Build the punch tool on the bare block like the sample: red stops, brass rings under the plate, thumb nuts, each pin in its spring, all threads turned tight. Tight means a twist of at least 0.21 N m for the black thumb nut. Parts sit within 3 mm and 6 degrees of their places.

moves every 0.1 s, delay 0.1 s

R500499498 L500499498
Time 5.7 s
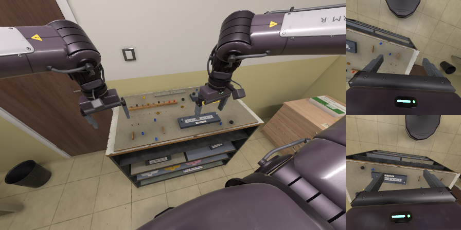C546 R534585336500600500410500456110e593504290 L436588327500600500410500456110e409507257 E474545

B502500497
B506499490
L499500499 B511498479
B517498468
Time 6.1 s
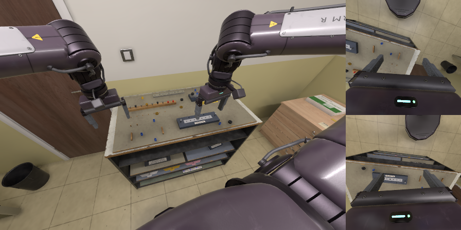C546 R534585337500600500410500456110e593504291 L436588327500600500410500456110e409507257 E474545

B522497459
B527496451
B531495443
B534494436
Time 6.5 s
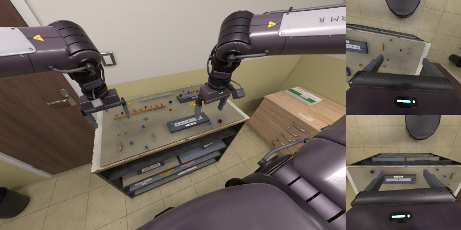C546 R534585337500600500410500456110e592504291 L436588328500600500410500456110e409508254 E474545

B536493431
B538493428
B540493425
B541493423
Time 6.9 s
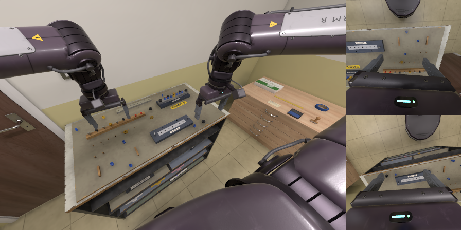C546 R534585336500600500410500456110e592504291 L436588327500600500410500456110e409507252 E474545

B541493423
B540493424
B539493427
B536493433
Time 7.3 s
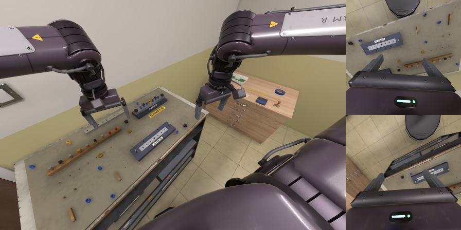C546 R534585336500600500410500456110e592504290 L436588327500600500410500456110e409507252 E474545

B533494438
B529495445
B525496452
B521497461
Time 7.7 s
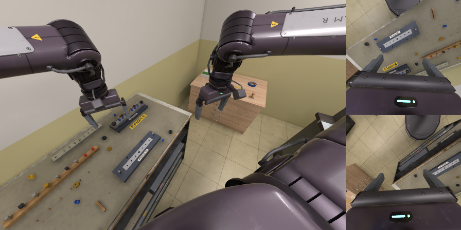C546 R534585336500600500410500456110e593504289 L436588327500600500410500456110e408507253 E474545

B516498471
B510499481
B504500491
hold
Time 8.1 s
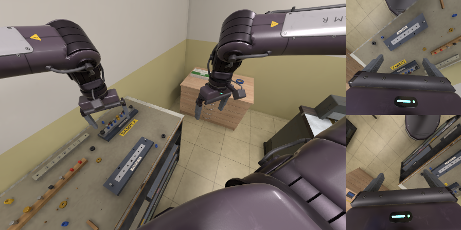C546 R534585336500600500410500456110e593504289 L436588326500600499410500456110e408507255 E474545

hold
hold
hold
hold
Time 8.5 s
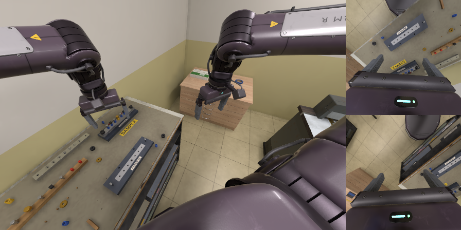C546 R534585336500600500410500456110e593504290 L436588327500600500410500456110e408507257 E474545

hold
hold
hold
hold
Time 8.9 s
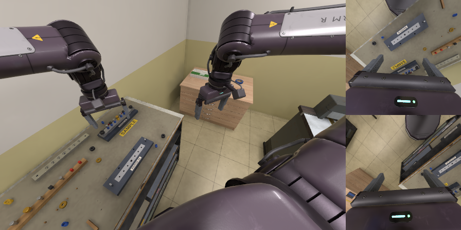C546 R534585336500600500410500456110e593504289 L436588327500600500410500456110e409507257 E474545

R500503498e497502502 L499503498e502505503
R500510499e497510503 L500511499e502512503
R499517499e497517503 L500518499e502519503
R499520499e498520502 L499520499e502521502
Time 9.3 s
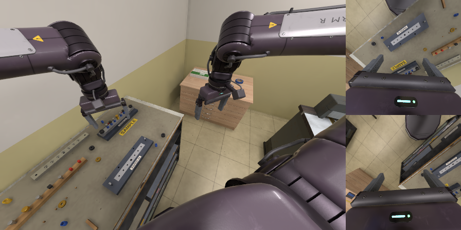C546 R534586337500600500410500456110e593503290 L436589327500600500410500456110e409507258 E474545

R500518499e498518501 L499517498e502520501
R500510498e498512501 L500510497e502513501
L500503497
hold
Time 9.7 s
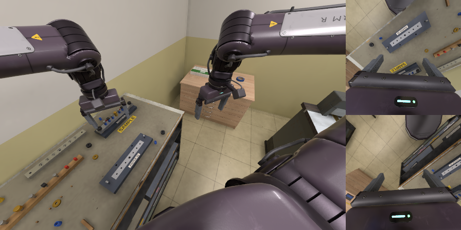C546 R534585336500600500410500456110e593504290 L436588327500600500410500456110e409507257 E474546

hold
hold
hold
E506500
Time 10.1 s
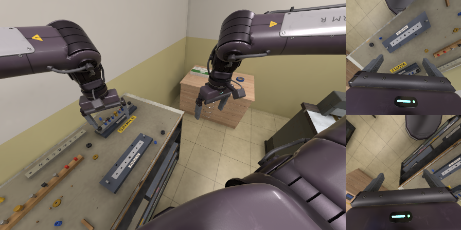C546 R534585337500600500410500456110e593504290 L436588327500600500410500456110e409507257 E474545

E526502
E556504
E589506
E617508
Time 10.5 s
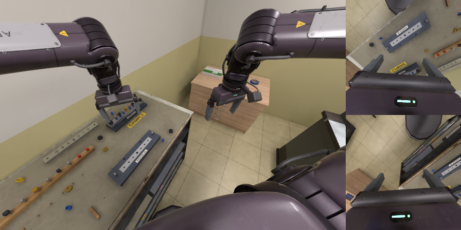C547 R549585330500600500405500470110e601504275 L451588335500600500405500470110e413507270 E483546

E635509
E640510
E632509
E611508
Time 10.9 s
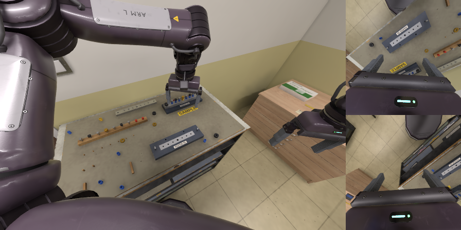C549 R595584286500600500404500527110e608503212 L515587344500600500404500527110e448506309 E516548

E580506
E545503
hold
hold
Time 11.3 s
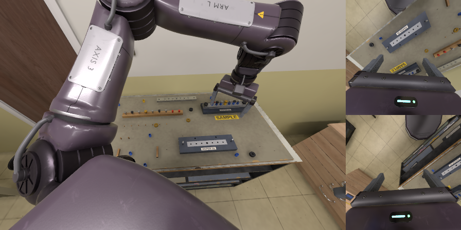C550 R608584250500600500418500557110e596503176 L552587331500600500418500557110e477506321 E535550

hold
hold
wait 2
L495501504500508499460
L490503508501517497460
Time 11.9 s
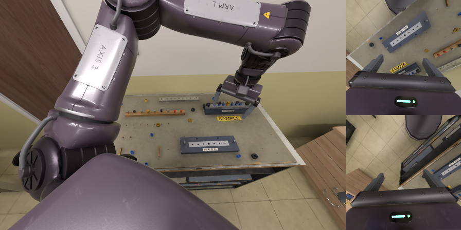C550 R608584249500600500419500558110e595503175 L553587331500600500420500560110e479506322 E536550

L485505512502525496460
L482507515502531496500
L480509517503536496460e477498505
L480509518505539496460e475497503
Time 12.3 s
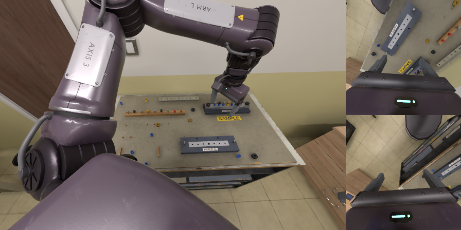C550 R608584249500600500419500558110e595503175 L547590337506600502452502587083e470506325 E536550

L480510518506540496460e475502506
L480510518506540496462e474508510
L479511519506539496500e473514513
L479512519507540497500e472519514
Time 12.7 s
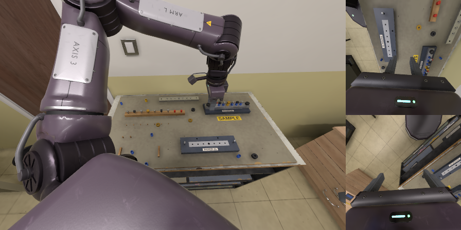C550 R608584249500600500419500558110e595503175 L539594345514599504511494599029e458506328 E536550

L479512519509540497500e472521513
L479511519510539497500e472520510
L479512518511539497500e473521508
L480513518511539498500e474521506
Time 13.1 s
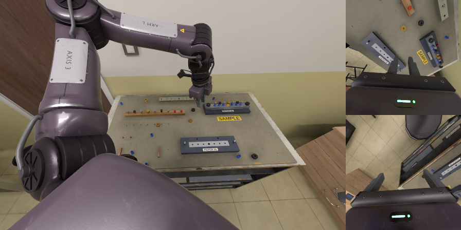C550 R608584249500600500419500558110e595503174 L530600354522597507565480574027e444515332 E536550

L480513518512539498500e475522504
L480514518513539498500e475524503
L480515518514539498500e476523501
L480516518514538499500e476524500
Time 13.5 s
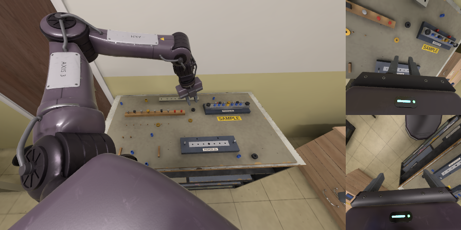C550 R608584249500600500419500558110e595503175 L521607362530595509593469520027e432525334 E536550

L479517518515538499500e477520497
L480518519516538499500e480518496
L481519518517537499500e480518495
L480521518518537499500e483520495
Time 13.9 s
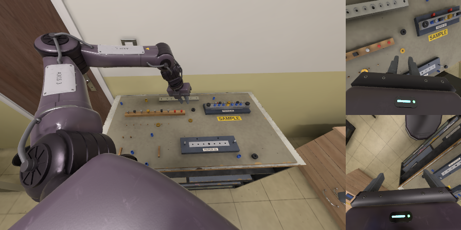C550 R608584249500600500419500558110e595503175 L513615371537592511586470459027e421534333 E536550

L480525518519537500500e485519495
L481528518519536500500e489519496
L483531515517531500500e492517497
L486532512514525500500e496513499
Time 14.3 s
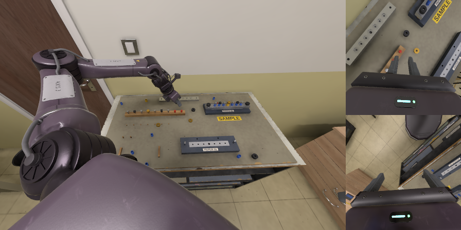C550 R608584249500600500419500558110e596503175 L504627379545588514550488414027e413543330 E536550

L491528507510516500500e500510501
L495521503506508500500e503509502
L498512501503504500500e502507502
L500506499e502504502
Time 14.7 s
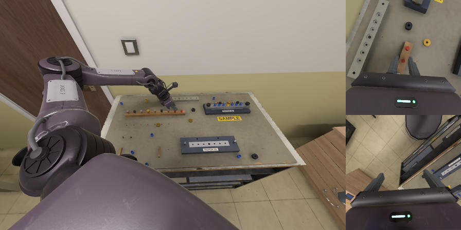C550 R608584249500600500419500558110e596503175 L501639382547587515531500405027e412548330 E536550

Le502501502
hold
hold
hold
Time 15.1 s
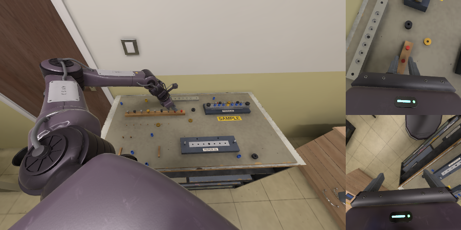C550 R608584249500600500419500558110e595503175 L501640382548587515530500405027e412549330 E536550

hold
hold
L500499498
L500498498
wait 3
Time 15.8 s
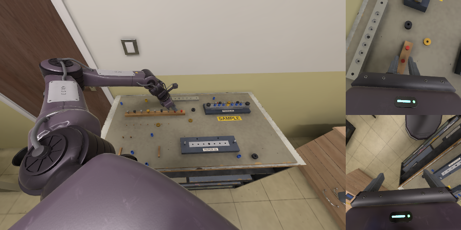C550 R608584249500600500419500558110e595503175 L501639382548587515530500405027e412549330 E536550

L500505499
L501512499
L501513499
L501510499
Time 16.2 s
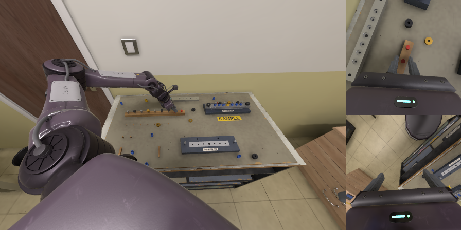C550 R608584249500600500419500558110e596503175 L501643382548587515530500405027e413550331 E536550

L500506499
L499504499
hold
hold
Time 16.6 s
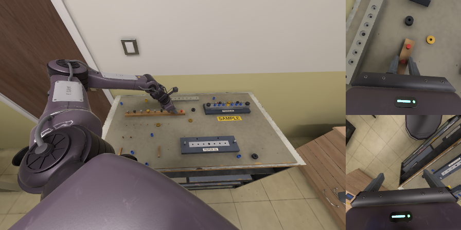C550 R608584249500600500419500558110e595503175 L501646382548587515530500405027e414551331 E536550

hold
L500499499499500500474
hold
hold
hold
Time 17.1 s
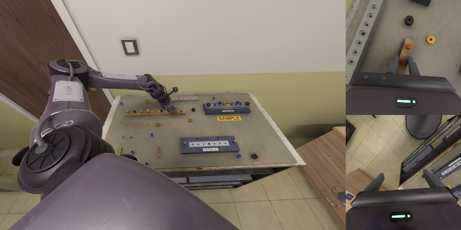C550 R608584249500600500419500558110e595503175 L501646383548587514530499405027e414551331 E536550

hold
hold
hold
hold
L500493499
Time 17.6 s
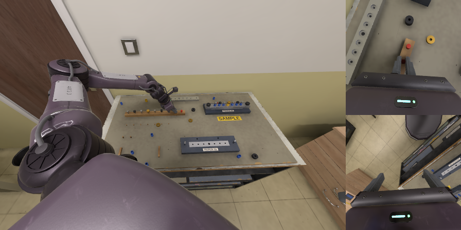C550 R608584249500600500419500558110e595503175 L501646382548587514530499405012e414551331 E536550

L500482499
L504475492
L511475478
L520480465
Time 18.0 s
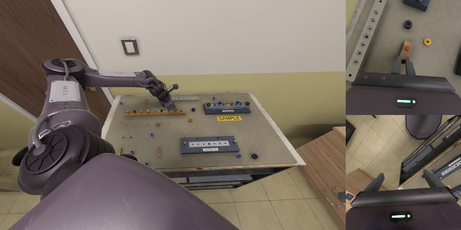C550 R608584249500600500419500558110e595503174 L502639381548587514530499405012e412549330 E536550

L526488455e504495502
L529495449e510495506
L530497448
L530499448
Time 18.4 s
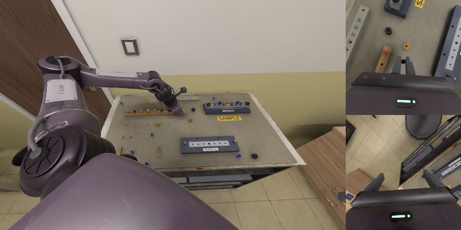C550 R608583249500600500419500558110e595503175 L513633363548587515530500405012e413547330 E536550

L529501449
L527503452
L524505458e532499514
L518506468e528500511
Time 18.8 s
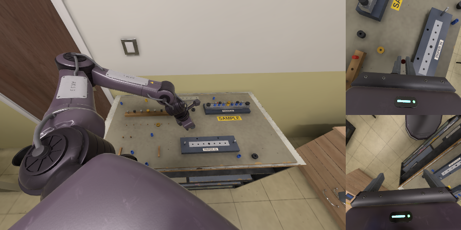C550 R608583249500600500419500558110e595502175 L526634341547587515530500405012e423547336 E536550

L511508479e520502507
L505508488e512504504
L501506495e506503502
L499504499e503501501
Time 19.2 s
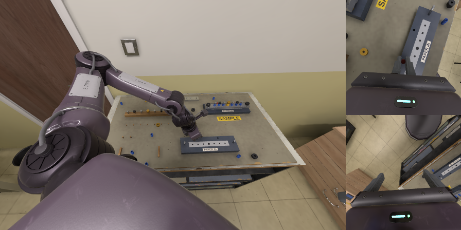C550 R608584249500600500419500558110e595503175 L532638331547587515530500405012e432548339 E536550

hold
hold
hold
hold
hold
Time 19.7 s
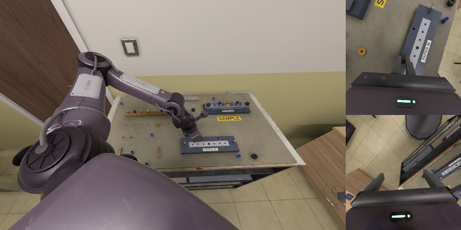C550 R608584249500600500419500558110e595503175 L532639331548587514530499405012e432548339 E536550

L498500500
hold
hold
L499499499
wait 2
L500501500
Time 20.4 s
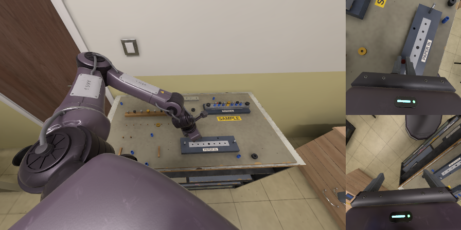C550 R608584249500600500419500558110e595503175 L532639331548587514530499405012e432548339 E536550

L500503500
L500505500
L499506500
L499508499
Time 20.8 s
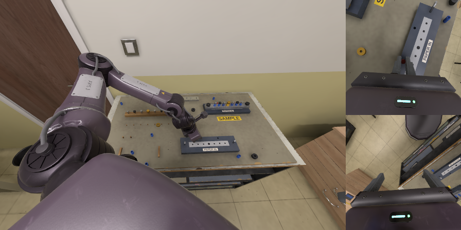C550 R608584249500600500419500558110e595503175 L532641331548587514530499405012e432549340 E536550

L499510499
L499507499
L499503500
L499501500
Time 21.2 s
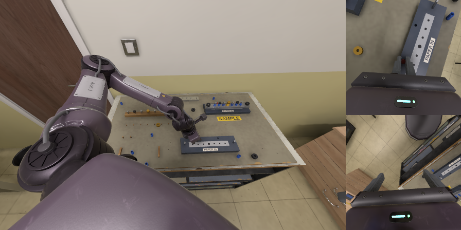C550 R608584249500600500419500558110e595503175 L532645331548587514530499405012e433551340 E536550

L499500499
hold
hold
L499499499501500500515
hold
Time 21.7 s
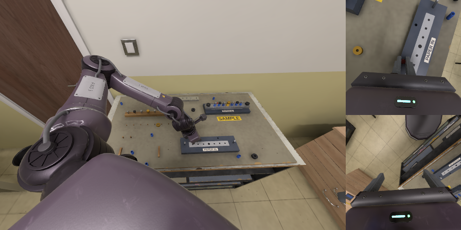C550 R608584249500600500419500558110e595503175 L532645331548587515530500405012e433551340 E536550

hold
hold
hold
hold
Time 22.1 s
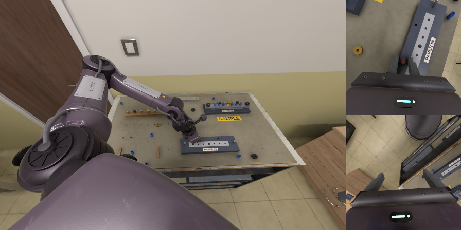C550 R608584249500600500419500558110e595503175 L532645331548587515530500405027e433551340 E536550

L499493501
L498483503
L494479514
L487483531
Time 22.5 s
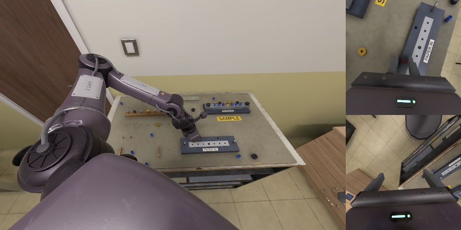C550 R608584249500600500419500558110e595503175 L531640332548587515530500405027e432550339 E536550

L481489547
L478494555
L477497558e485497493
L477499558e492496496
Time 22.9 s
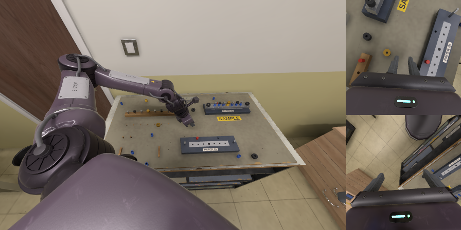C550 R608584249500600500419500558110e596503175 L523636354548587515530500405027e422548335 E536550

L478501554
L481503547
L485504536
L490504525
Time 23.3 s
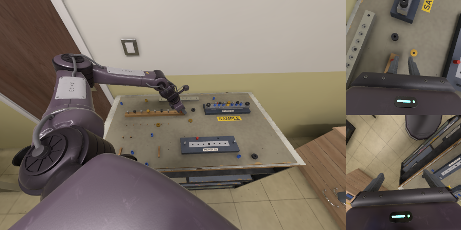C550 R608584249500600500419500558110e596503175 L514637377548587515530500405027e419547334 E536550

L494505515
L497504506
L499502501
hold
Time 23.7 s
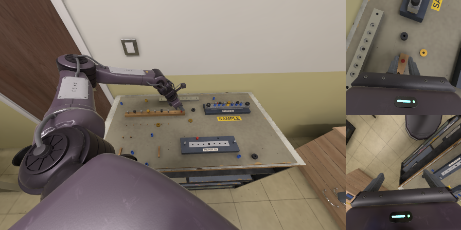C550 R608584249500600500419500558110e595503174 L512639383548587515530500405027e421548335 E536550

hold
hold
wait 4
L501505499
L501511499
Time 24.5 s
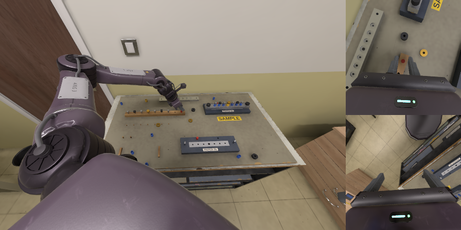C550 R608584249500600500419500558110e595503175 L512640383548587515530500405027e421548335 E536550

L500513499
L499511499
L500507499
L499504499
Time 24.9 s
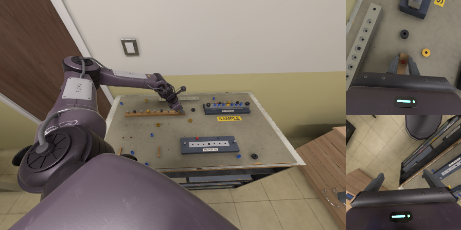C550 R608584249500600500419500558110e595503174 L513645383548587515530500405027e422550336 E536550

hold
hold
L500499499
hold
L500499499500500500474
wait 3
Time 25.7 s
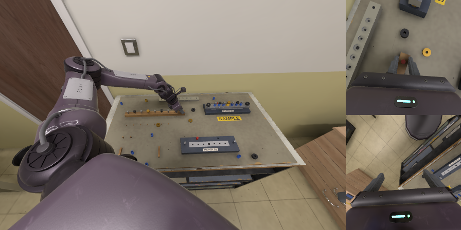C550 R608584249500600500419500558110e595503175 L513646383548587515530500405027e423551336 E536550

hold
hold
L499497499
L499486499
